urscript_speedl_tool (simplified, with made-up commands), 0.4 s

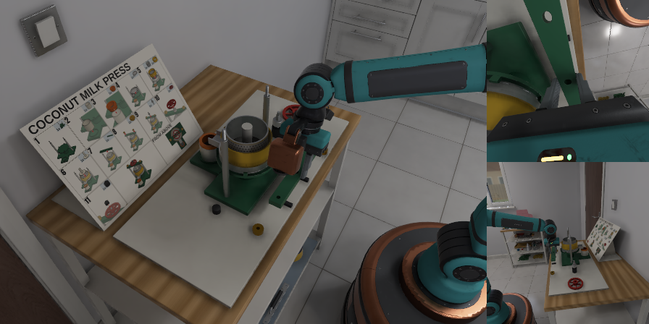R 132 699 647, -11 97 -21, 86 -1 -52, 32. Camera 792, 0 72 69, 100 0 0

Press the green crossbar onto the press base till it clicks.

speedl(in_tool([-0.059, -0.027, -0.225, 0.00, 0.00, 0.00]), a=5)
rq_move(255)
